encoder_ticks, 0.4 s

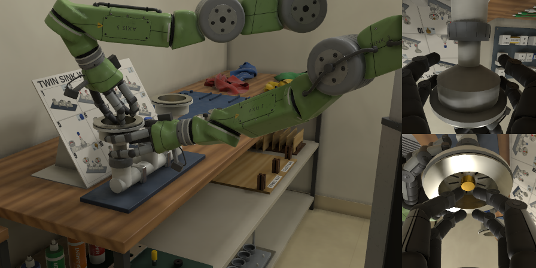R joints 10 19 52 25 87 165 154, 499 -346 201, -43 -20 -88, 42 -91 0, 11, tips 19 -14 146, 18 13 146, -18 12 146, -18 -12 146. L joints -60 12 38 13 55 32 -153, 504 -335 145, 80 -56 -21, 58 82 0, 82, tips 18 49 147, 18 -49 147, -18 -52 146, -18 51 146. Torso joints 822. Base. Camera 657 705 492, -30 -90 -31, -95 32 0
2166,2259,2645,2335,3033,3925,3799,11,19,-14,146,18,13,146,-18,12,146,-18,-12,146,1361,2190,2485,2195,2675,2415,303,82,18,49,147,18,-49,147,-18,-52,146,-18,51,146,822,0,0,2048

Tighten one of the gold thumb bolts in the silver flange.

2116,2084,2749,2470,3121,3706,3619,15,18,-15,146,18,14,146,-18,13,146,-18,-13,146,1360,2198,2471,2197,2669,2417,309,82,18,49,147,18,-49,147,-18,-18,142,-18,23,144,824,0,0,2048
